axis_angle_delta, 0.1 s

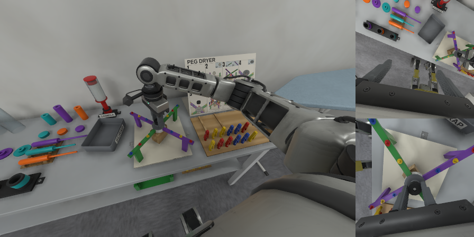R 460 -96 121, 0 0 -100, 96 28 0, 31. L 437 230 425, 0 0 -100, 0 -100 0, 110. Base. Head -24 45. Camera 114 -33 475, 65 -29 -71, -41 -91 0

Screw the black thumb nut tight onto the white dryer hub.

right position: 0.0 0.0 -0.1; rotation: 0.00 0.00 -1.00 23.0; gripper: 0.1
left position: 0.0 0.0 0.0
base: 0.0 0.0 0.0
